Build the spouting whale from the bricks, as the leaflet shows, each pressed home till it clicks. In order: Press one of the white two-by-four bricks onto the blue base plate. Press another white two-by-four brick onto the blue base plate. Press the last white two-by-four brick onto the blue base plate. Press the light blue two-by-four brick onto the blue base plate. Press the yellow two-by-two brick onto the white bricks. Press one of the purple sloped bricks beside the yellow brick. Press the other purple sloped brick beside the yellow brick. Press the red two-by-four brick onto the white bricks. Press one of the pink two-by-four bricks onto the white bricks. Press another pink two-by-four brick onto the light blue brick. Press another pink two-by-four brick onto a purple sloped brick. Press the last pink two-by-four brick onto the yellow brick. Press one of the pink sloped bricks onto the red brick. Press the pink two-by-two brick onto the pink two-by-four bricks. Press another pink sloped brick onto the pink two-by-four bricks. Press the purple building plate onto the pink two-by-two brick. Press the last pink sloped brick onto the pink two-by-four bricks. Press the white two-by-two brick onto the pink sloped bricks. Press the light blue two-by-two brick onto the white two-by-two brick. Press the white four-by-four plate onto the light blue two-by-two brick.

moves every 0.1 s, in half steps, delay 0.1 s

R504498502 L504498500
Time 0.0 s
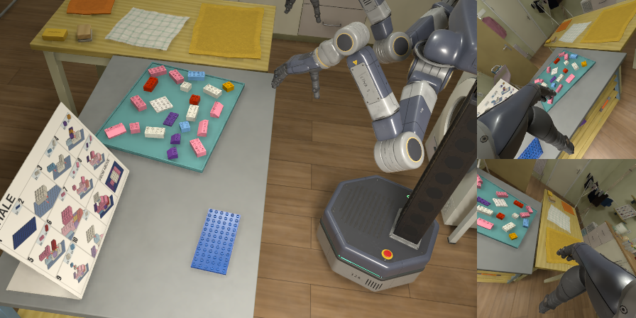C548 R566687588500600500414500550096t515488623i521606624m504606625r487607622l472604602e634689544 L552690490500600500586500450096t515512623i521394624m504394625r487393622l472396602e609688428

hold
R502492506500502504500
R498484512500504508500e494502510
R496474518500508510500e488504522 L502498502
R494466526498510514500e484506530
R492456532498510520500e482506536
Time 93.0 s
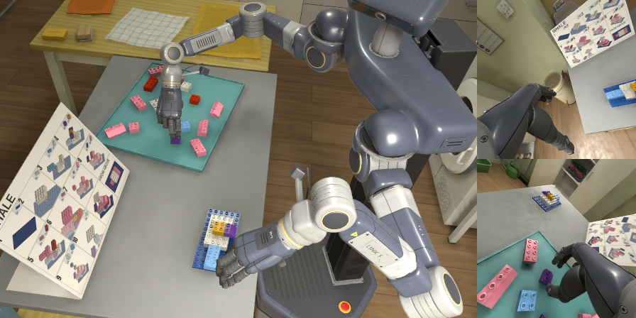C548 R462743499500600500499500400041t514519624i524574625m507574625r490540566l479539560e523683567 L515690350500600500599500513096t515512623i521394624m504394625r487393622l472396602e599688335

R502500500
hold
hold
R500514500
R500528498
R500534498500498500500e494510492
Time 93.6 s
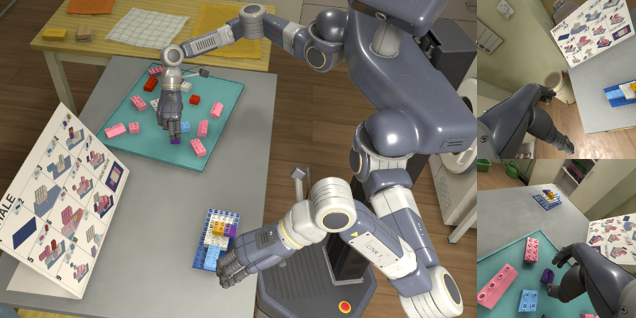C548 R462746499500600500499500400041t514519624i524574625m507574625r490540566l479539560e523684567 L515690350500600500599500513096t515512623i521394624m504394625r487393622l472396602e599688335

R502532500e496510494
R502522502
R502510502
hold
hold
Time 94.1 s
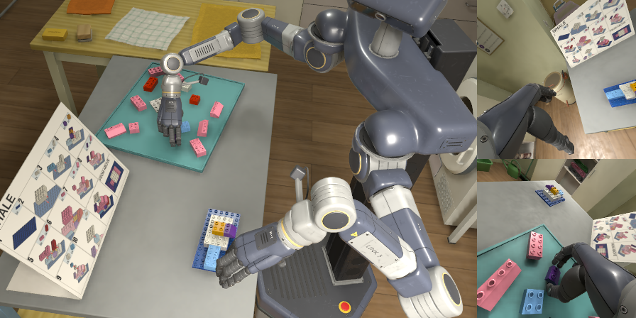C548 R462752499500600500500500400041t514519624i524574625m507574625r490540566l479539560e522687566 L515690350500600500599500513096t515512623i521394624m504394625r487393622l472396602e599688335

hold
R502498500t501505500i500495500m500495500
hold
Ri500495500m500495500
Rt500503500i500495500m500495500
Rt500503500i500495500m500495500
Rt500498500i500495500m500495500
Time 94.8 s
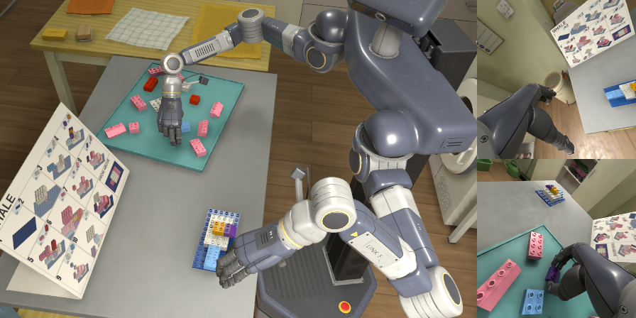C548 R462752499500600500500500400030t515523624i524568625m507568625r490540566l479539560e522687566 L515690350500600500599500513096t515512623i521394624m504394625r487393622l472396602e599688335

Rt501508499i499497499m499497499r500500499l500500499
Rt502519495i499494498m499494497r500500497l501500497
Rt503528492i499491497m499491496
Rt502525492i499489496r500500497l501501497
R502490500t502525492i498486496m500488495r500500497l501500497
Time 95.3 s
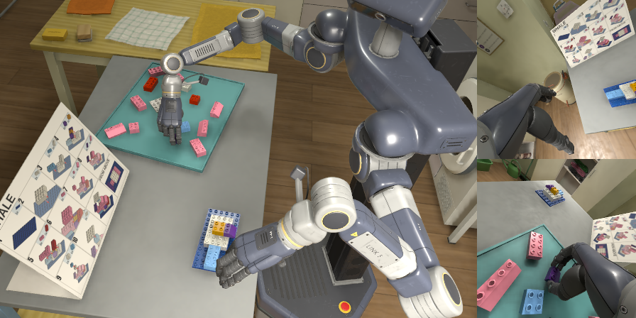C548 R462752499500600500500500400027t516525624i524567625m506567625r490540564l479539557e522687566 L515690350500600500599500513096t515512623i521394624m504394625r487393622l472396602e599688335

R502474500r500500497l500500498
R504458494r500500497l500500498
R508448484500502500500
R516454460500504500500r500501497l500501498e492468498
R526470430500506500500e484474488
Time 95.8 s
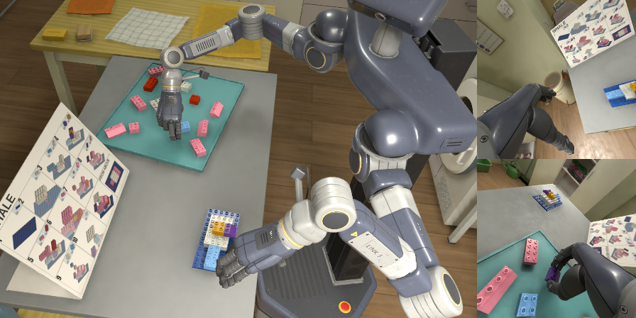C548 R462744497500600500499500400026t515525624i523566625m507566625r490540559l479540554e522683567 L515690350500600500599500513096t515512623i521394624m504394625r487393622l472396602e599688335

R534482410500506500500e476482478
R536490402500506500500t501525492i499487496r499501499l500501498e468482468
R536494402500506500500e468482466
R536494402498506502500e466482460
R536496402498506500500r500501499e462478450
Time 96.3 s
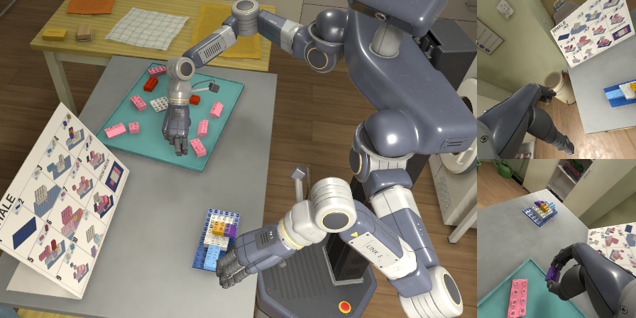C548 R470739473500600501493501400026t515525624i524566625m507566625r490541557l478541551e515677560 L515690350500600500599500513096t515512623i521394624m504394625r487393622l472396602e599688335

R536494402500506500500
R536494402500506500500
R536494402498506500500e464478428
R536494404498506500500e468470424
R536494404500506502500e472472418
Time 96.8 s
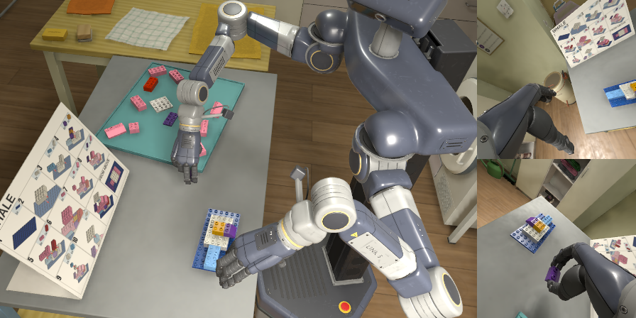C548 R480738445500600500488500401026t515525624i524566625m507566625r490542556l478541551e504670543 L515690350500600500599500513096t515512623i521394624m504394625r487393622l472396602e599688335

R536496404500508502500e476482410
R536494406498508500500e482486408
R532496416498506500500t503525492r500501499l500501500e490486420
R526502432e496492432
R518508454500502500500e498500450
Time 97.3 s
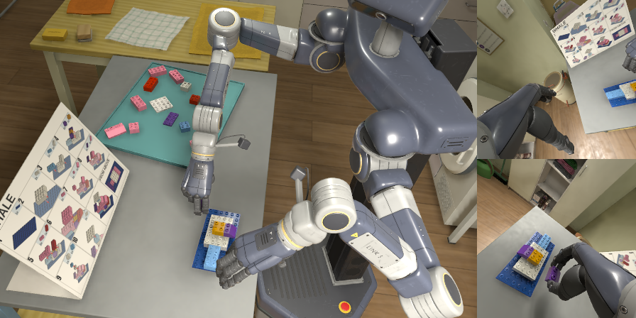C548 R489737418500600500482500402026t515525624i524566625m507566625r490542556l478541551e498664519 L515690350500600500599500513096t515512623i521394624m504394625r487393622l472396602e599688335

R510514474500502500500e498510468
R506516490
R504512500
R500504502
hold
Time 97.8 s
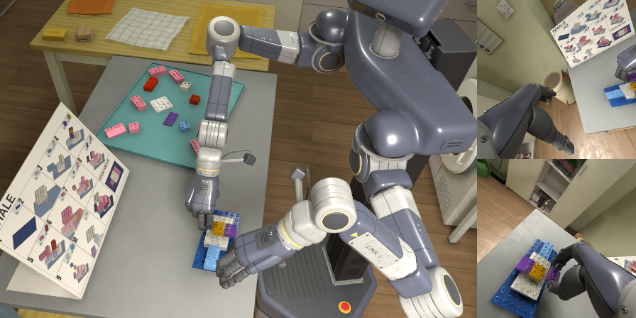C548 R491741411500600501481501402026t515525624i524566625m507566625r490543556l478542551e498665511 L515690350500600500599500513096t515512623i521394624m504394625r487393622l472396602e599688335

R502500502
hold
hold
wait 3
R504510504498502500500
R506522504498504500500
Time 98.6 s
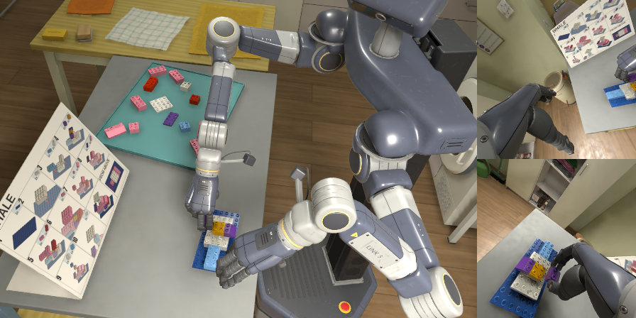C548 R491741411500600500481500402026t515525624i524566625m507566625r490543556l478542551e498666511 L515690350500600500599500513096t515512623i521394624m504394625r487393622l472396602e599688335

R506526504
R506522502
R504516502t504525492
R502508502
R502504502
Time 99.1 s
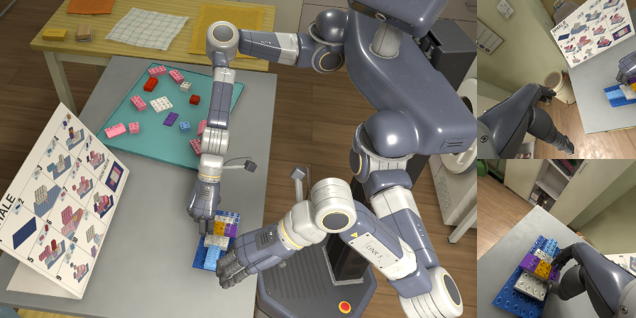C548 R492747411500600500479500402026t515525624i524566625m507566625r490543556l478542551e498669510 L515690350500600500599500513096t515512623i521394624m504394625r487393622l472396602e599688335

hold
hold
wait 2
R502508502e500500492
R502516502
R502518502502500500500
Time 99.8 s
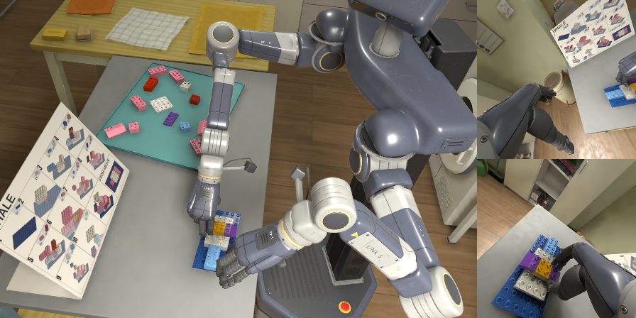C548 R492748411500600500479500402026t516525624i524566625m507566625r490543556l478542551e498669510 L515689350500600500599500513096t515512623i521394624m504394625r487393622l472396602e599688335

R502518502
R502520502
R502520504502500500500t502525492
R502514504
R502508504
R502506504500500500500
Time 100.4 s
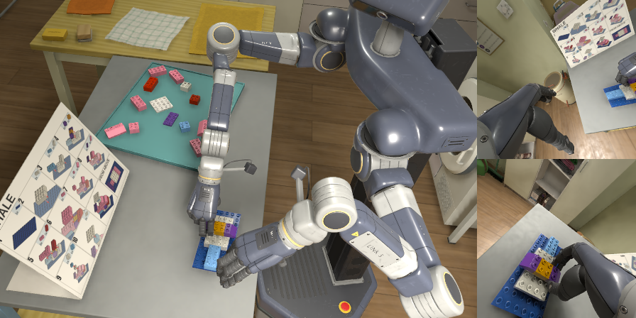C548 R492749411500600500479500402026t515525624i524565625m507565624r490543556l478542551e498669509 L516690350500600500599500513096t515512623i521394624m504394625r487393622l472396602e599688336

R502504504
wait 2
R502502504t501513497i499494498m499494498
R502500504t500501500i500499500m500499500
Rt500498500i500501500m500501500
R502494504t500497500i500502500m500502500
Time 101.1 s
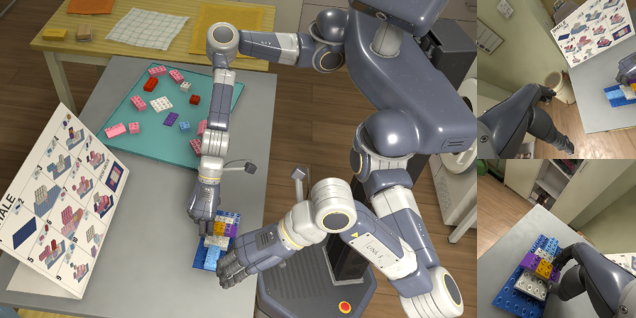C548 R492749411500600500479500402027t515524624i524566625m507566625r490543556l478542551e498669510 L515690350500600500599500513096t515512623i521394624m504394625r487393622l472396602e599688335

R502480504t500497500i500504500m500504500
R502464504498502500500t500493500i500509500m500509500r500499502l500499501
R498456516498512500500t500486500i500517500m500516500r500498506l501497503e504458512
R490456530500524500500t500484500i500518500m500518500r500499504l501497505e506448520
R484468546500532500500r500497504e508454532
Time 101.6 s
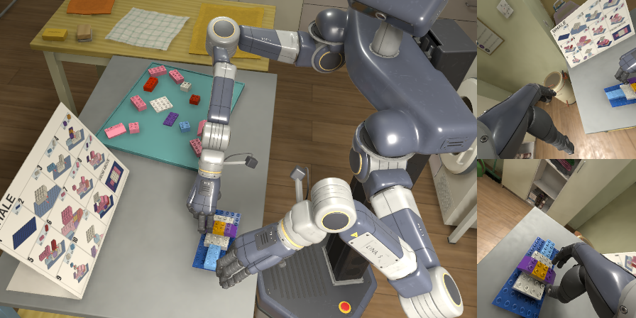C548 R492742412500600500475500403047t515515624i524577625m507577625r490542558l478541552e498664512 L515690350500600500599500513096t515512623i521394624m504394625r487393622l472396602e599688335

R480484560498534498500r500499505l500500505e508466542
R476494566498536498500e510470542
R476498566500536498500r500501503
R478500564500536498500r500500502l501500502
R478500564500536498500i499501500r500500501
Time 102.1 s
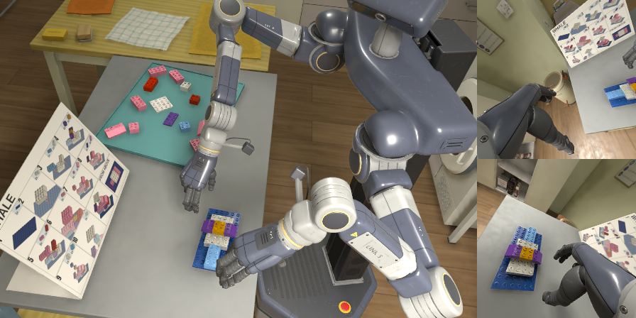C548 R486738428501600499445500416071t515503624i524589625m507589625r490540565l478539559e501654523 L515690350500600500599500513096t515512623i521394624m504394625r487393622l472396602e599688335

R478500564500536498500e508496540
R478500564498536498500e510494538
R478500566498536500500e512496538
R476500566500536500500e512498536
R476500564498536498500e512500532
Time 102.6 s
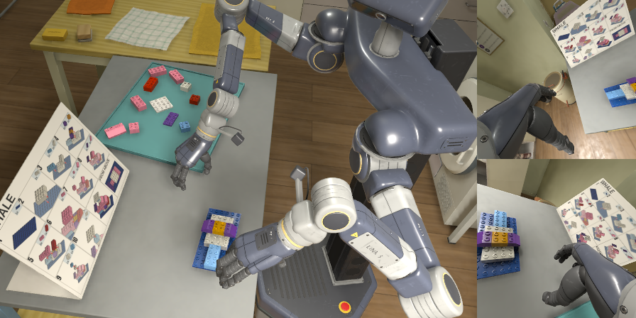C548 R479738445502600497420500440071t515503624i523590625m507589625r490540566l479539560e504652534 L515690350500600500599500513096t515512623i521394624m504394625r487393622l472396602e599688335

R478500564498536498500e512502530
R478502566500536500500e514498534
R478500566500536500500e514500530
R478500566498536500500e514500528
R478500564498536500500e514496528
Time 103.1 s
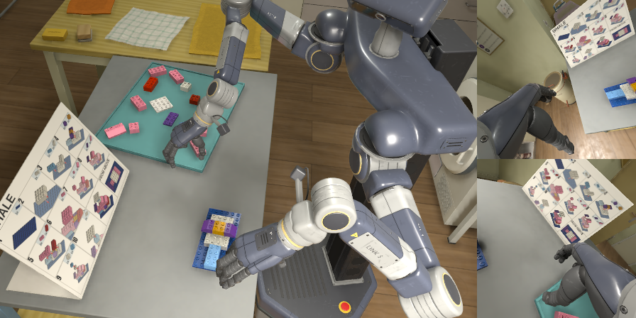C548 R473738463501600495404500472071t515503624i523590625m507589625r490540566l479539560e508652544 L515690350500600500599500513096t515512623i521394624m504394625r487393622l472396602e599688335

R478500564498536498500e514500526
R476500564498536500500e512502522
R476500566500536500500e512500520
R478500566500536500500e512500518
R478500564498536500500e512502518
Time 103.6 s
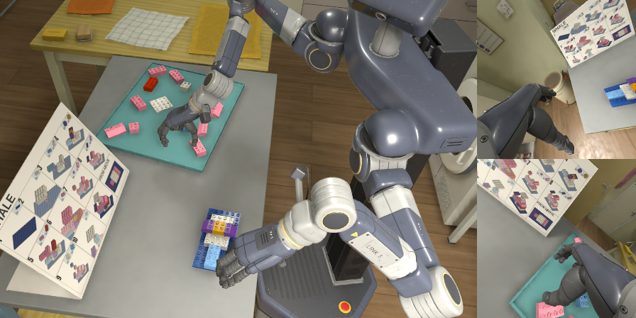C548 R466738481500600493400500506071t515503624i523590625m507589625r490540566l479539560e512652551 L515690350500600500599500513096t515512623i521394624m504394625r487393622l472396602e599688335

R478500564498536500500e510518522
R478500564498536500500e510530526
R478500564498536502500e510524522
R478500564500536502500e508510514
R478500564500536500500e506506510
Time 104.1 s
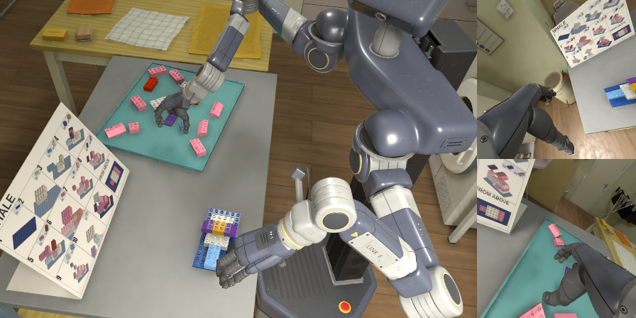C548 R459739499497600492409500540071t515503624i523590625m507589625r490540566l479539560e516656558 L515690350500600500599500513096t515512623i521394624m504394625r487393622l472396602e599688335

R478500564498536500500e506504508
R478500564498536502500
R478500564500536502500
R478500564500536502500
R478500564498536502500e500506502
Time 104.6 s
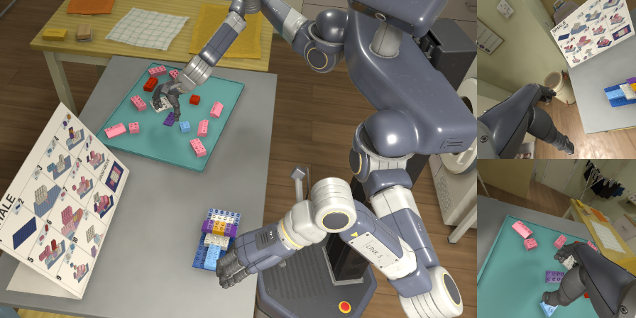C548 R453739516493599492428500570071t515503624i523590625m507589625r490540566l479539560e518658561 L515690350500600500599500513096t515512623i521394624m504394625r487393622l472396602e599688335

R478500564498536500500e498502498
R478498564500536500500
R478498562500536502500
R478500562500536502500
R478500562500536502500
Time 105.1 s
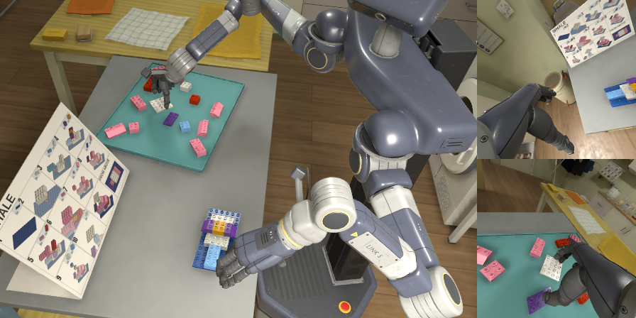C548 R446739534490599494457501590071t515503624i523590625m507589625r490540566l479539560e518660562 L515690350500600500599500513096t515512623i521394624m504394625r487393622l472396602e599688335

R478500562500536502500e490508490
R478500562500536502500
R476500562500536502500
R480500560500534502500
R490500536502520502500
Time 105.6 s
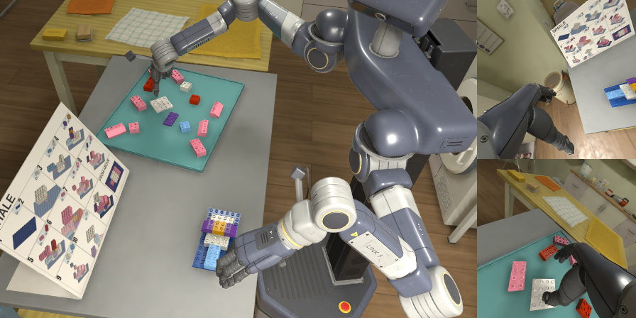C548 R439739552487599498490501600071t515503624i523590625m507589625r490540566l479539560e515664560 L515690350500600500599500513096t515512623i521394624m504394625r487393622l472396602e599688335

R498498512
R502498502500500500500
hold
hold
R490500526500516502500
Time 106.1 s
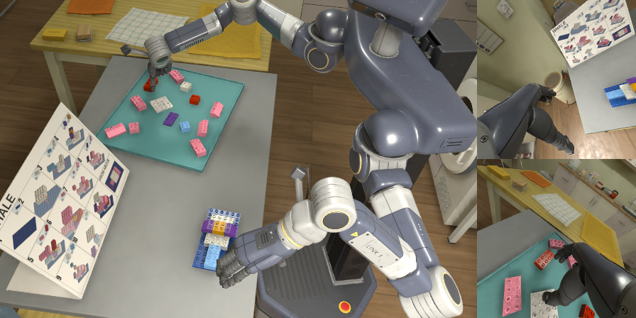C548 R438739556486599499499501600071t515503624i523590625m507589625r490540566l479539560e514666559 L516690350500600500599500513096t515512623i521394624m504394625r487393622l472396602e599688335

R480502552500532502500e478516472
R478506558500534502500
R482510552502530502500
R492518532500520500500
R498518514500512500500
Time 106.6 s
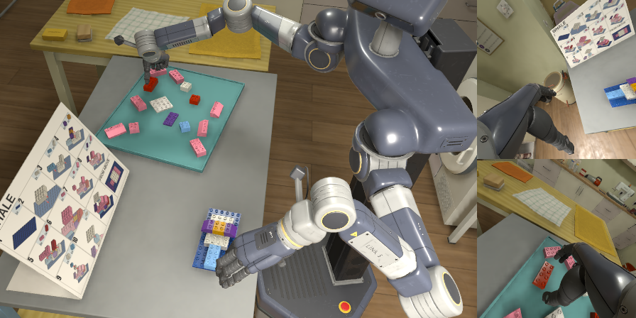C548 R433741568486599503523501597071t515503624i523590625m507589625r490540566l479539560e509671552 L515690350500600500599500513096t515512623i521394624m504394625r487393622l472396602e599688335

R500514506
R502508502
hold
R502500502
hold
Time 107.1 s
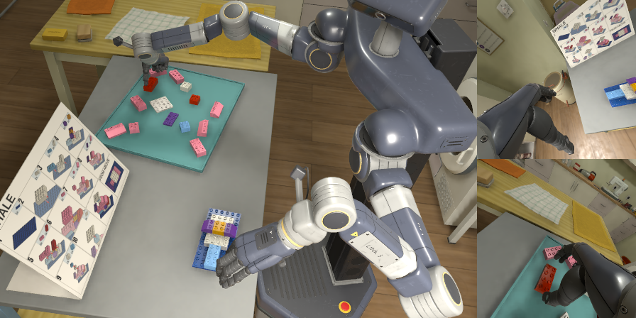C548 R432744570486599504528501596071t515503624i523590625m507589625r490540566l479539560e508674550 L515690350500600500599500513096t515512623i521394624m504394625r487393622l472396602e599688336

hold
R498506498
R494514496502500502500
R496516496
R500516500
R502522502
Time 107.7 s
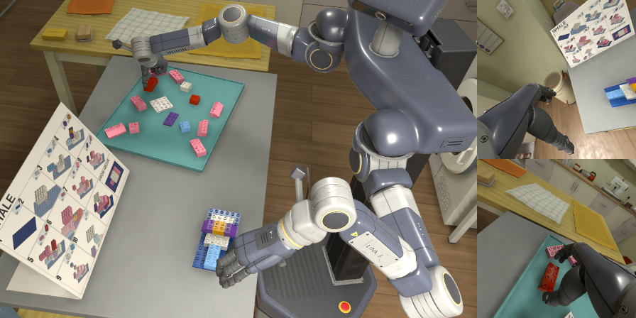C548 R431747570485599504528500596071t515503624i523590625m507589625r490540566l479539560e507676548 L515690350500600500599500513096t515512623i521394624m504394625r487393622l472396602e599688335

R504528500
R504520500
R502508500
R502502500
hold
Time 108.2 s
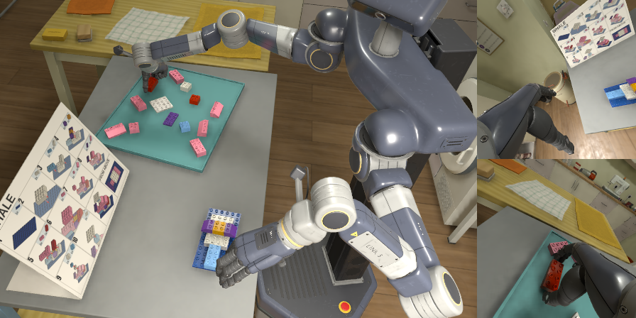C548 R431752570485599505528500596071t515503624i523590625m507589625r490540566l479539560e506680547 L515690350500600500599500513096t515512623i521394624m504394625r487393622l472396602e599688335

hold
Rt500507500i500494500m500495500
R502500500
Rt500506500i500494500m500495500
R504500500t500501500i500494500m500495500
Rt500506500i500497500m499498500
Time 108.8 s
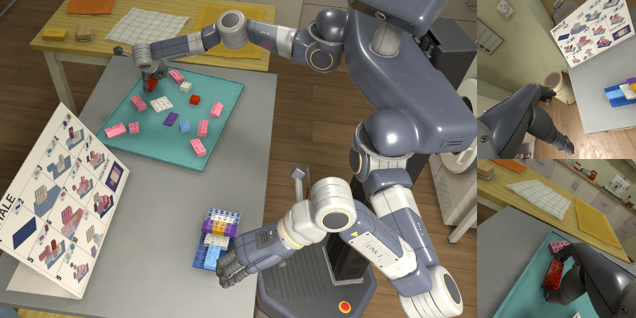C548 R431753570485599505528500596061t515508624i523584625m507585625r490540566l479539560e506680546 L515690350500600500599500513096t515512623i521394624m504394625r487393622l472396602e599688335

Rt501517499i500494500m499495499r500501498l500500498
Rt501527497i499490500m499491499r500500497l500500497
Rt502528496i499487499m500488498r500500497
R502490502t502528496i499485499m500486498r500500497l501500497
R502474502r500500497
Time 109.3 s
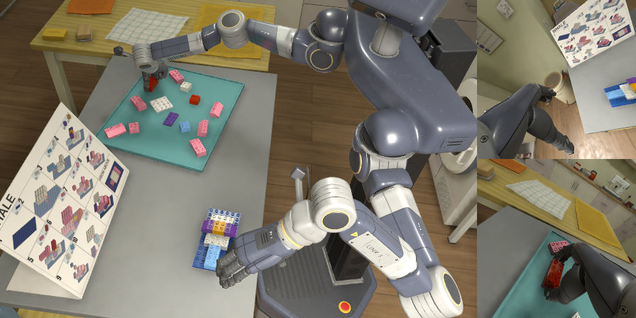C548 R431753569485599505528500596058t515511624i523584625m506584625r490540563l479539557e506680547 L515690350500600500599500513096t515512623i521394624m504394625r487393622l472396602e599688335

R506458494500496500500r500500497l501501498
R512446482500490500500r500500497l500500498e510456524 Le498500498
R520452460500484500500e516452528
R536470434500476500500r500501497l500500498e522460534
R544486412498472500500e520468528
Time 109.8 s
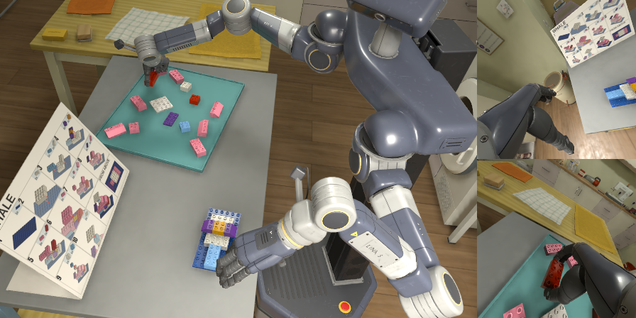C548 R434742563485599504519499598058t515511624i523583626m506584625r491540559l479539554e509671552 L515689350500600500599500513096t515512623i521394624m504394625r487393622l472396602e599688335

R548494406498470498500e514472516
R548496404500470498500r499501499l500501499e508476506
R548496404500470500500e502484500
R546496404498470500500e498484494
R546496406498470500500r500501499l500501499
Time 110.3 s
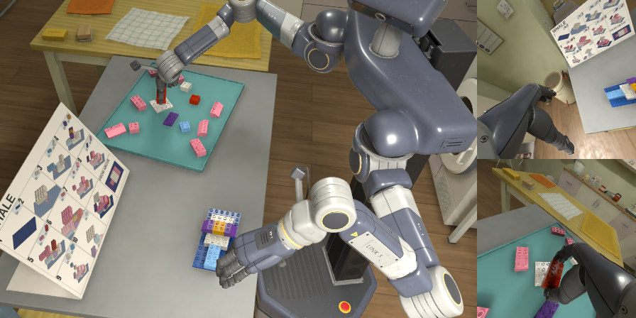C548 R447740536484599499490500600058t515511624i523583626m506584625r490542557l479541552e513663557 L515690350500600500599500513096t515512623i521394624m504394625r487393622l472396602e599688335

R548498406500470498500
R548498404500470498500e486492478
R546498406498470500500e482494470
R546496406498470500500e480498466
R546496406500470500500e478500462
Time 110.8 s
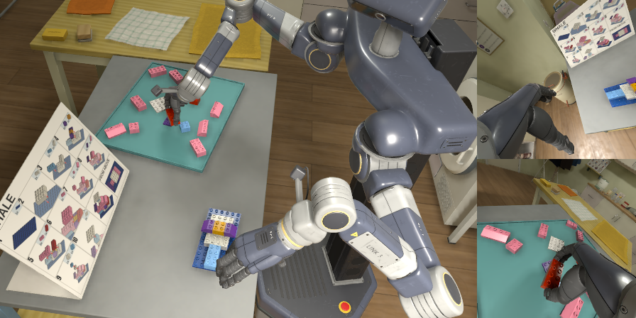C548 R459739509486599494462500593058t515511624i523583626m506584625r490542556l478542551e510660552 L515690350500600500599500513096t515512623i521394624m504394625r487393622l472396602e599687335

R546496406500470500500e476500454
R546496406500470498500e476502452
R546496406498470498500e478504450
R548498406498470500500e478504444
R548496408500470500500e478506438
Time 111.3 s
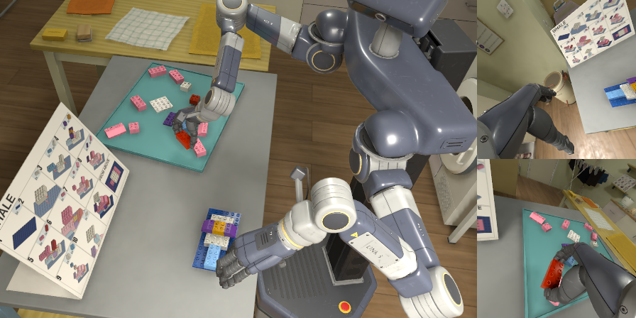C548 R472738482488599490437500578058t515511624i523583626m506584625r490542556l478542551e504660539 L515690350500600500599500513096t515512623i521394624m504394625r487393622l472396602e599688335

R546496406500470500500e480508434
R546496406498470500500e486506428
R546496406498470500500e490504426
R546496406500470500500e492506426
R546496408500470500500e496508426
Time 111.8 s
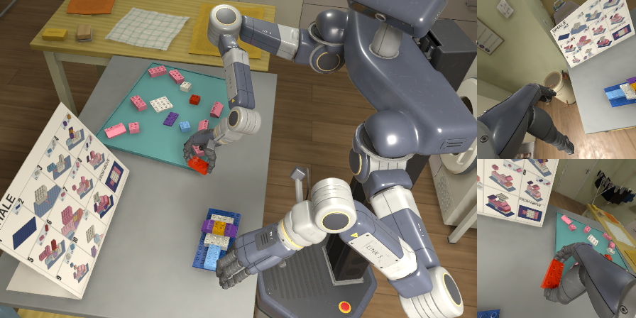C548 R484737455491599487417500556058t515511624i523583626m506584625r490542556l478542551e499662520 L515690350500600500599500513096t515512623i521394624m504394625r487393622l472396602e599688335

R548496408500470500500e500506428
R546496408498470500500e504506430
R546496408498470500500e508508430
R542500418500474500500e510510436
R534504434500478500500e512508446
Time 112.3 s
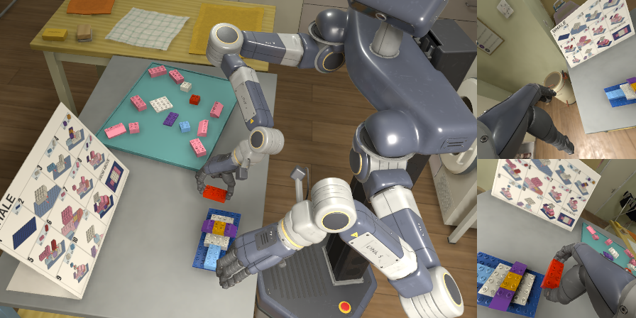C548 R497737428495599486405500530058t515511624i523583626m506584625r490542556l478542551e499663499 L515690350500600500599500513096t515512623i521394624m504394625r487393622l472396602e599687335

R524510454498484500500e510508462
R514516474498488500500
R508516490
R504510498
R500504500
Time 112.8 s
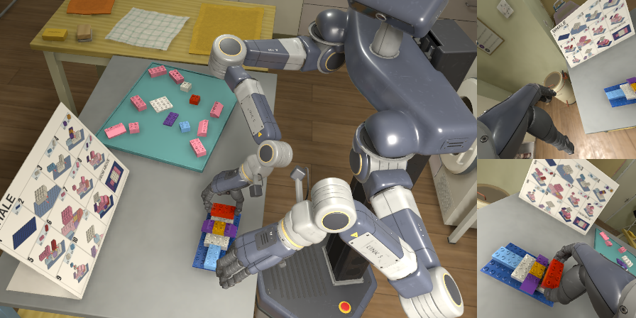C548 R501740419497599485402500519058t515511624i523583626m506584625r490542556l478542551e501666490 L515690350500600500599500513096t515512623i521394624m504394625r487393622l472396602e599687335

R500502502
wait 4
R502498502
hold
hold
R500512502
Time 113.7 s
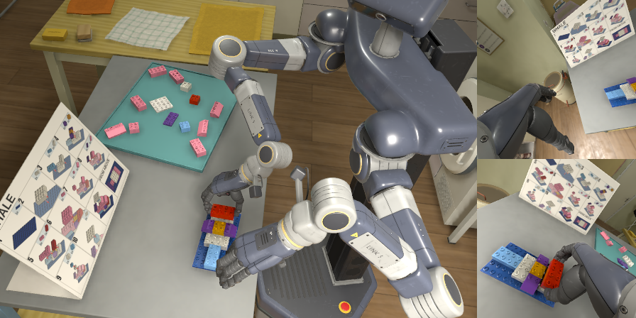C548 R501741419497599485402500519058t515511624i523583626m506584625r490542556l478542551e501667490 L515690350500600500599500513096t515512623i521394624m504394625r487393622l472396602e599687335

R498524504
R498526502
R500524498
R502516498
R502508500
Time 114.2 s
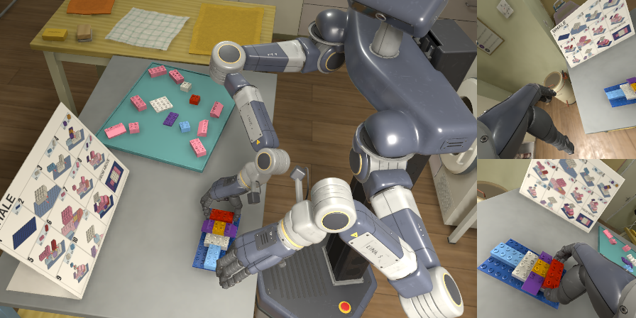C548 R501747418497599485402500519058t515511624i523583626m506584625r490542556l478542551e501670489 L515690350500600500599500513096t515512623i521394624m504394625r487393622l472396602e599687335

R502504502
hold
hold
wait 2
R502512502500500498500t502535492i498482497m500484496r500501500e502504494
R502522502t502537491i498481497m500483496e502510494
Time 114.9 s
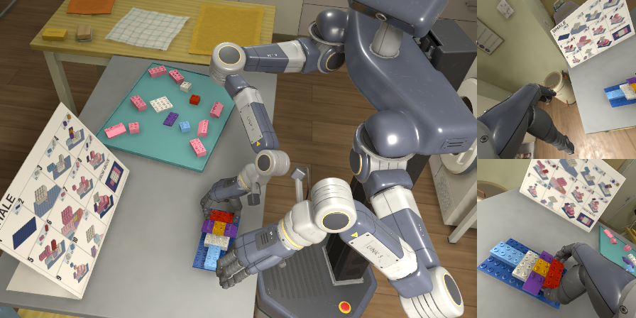C548 R500748418497599485402500520058t515511624i523583626m506583625r490542556l478542551e501671489 L515690350500600500599500513096t515512623i521394624m504394625r487393622l472396602e599687335

R502528504e502514496
R502532502500500498500e502514494
R502532502500500494500e500514500
Re500516500
R504522502
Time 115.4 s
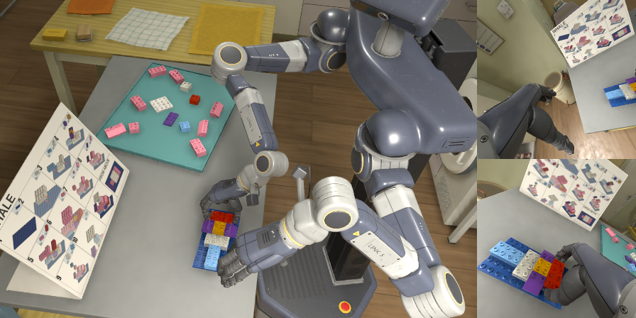C548 R500749418498599484402501520057t515510624i523582625m507582624r490543556l478542551e501671489 L516689350500600500599500513096t515512623i521394624m504394625r487393622l472396602e599687335

R504512502502500500500
R504506502
R504504502502500500500
R504504502
R504504502
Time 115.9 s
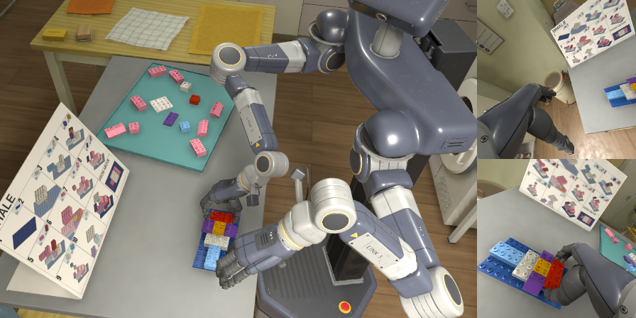C548 R500749418497599485402500520058t515510624i523582625m507583624r490543556l478542551e501671488 L515690350500600500599500513096t515512623i521394624m504394625r487393622l472396602e599688335

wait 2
R504502502t501520498i500491500m500491499
R504500502t500499500i500499500m500499500
Rt500498500i500501500m500501500
R502498502t500498500i499502500m500502500
R502496502t500498500i500504500m500504500
R502492502t500492500i500508500m500508500r500499502l500499501
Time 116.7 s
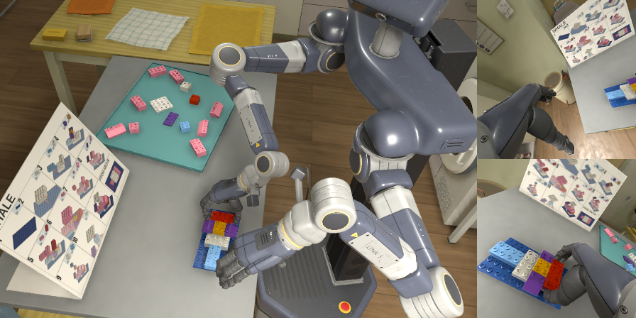C548 R500749418498599485402501520063t515507624i523585625m507585625r490543556l478542551e501671488 L515690350500600500599500513096t515512623i521394624m504394625r487393622l472396602e599687335

R502478502m500508500r500500504l501497503
R500464506t500496500i500504500m500503500r500499503l501498505
R496456520502508500500r500498506e498470512
R490454540504518500500t500501500l500500502
R480468570504528500500i501500500r499500503l500500502
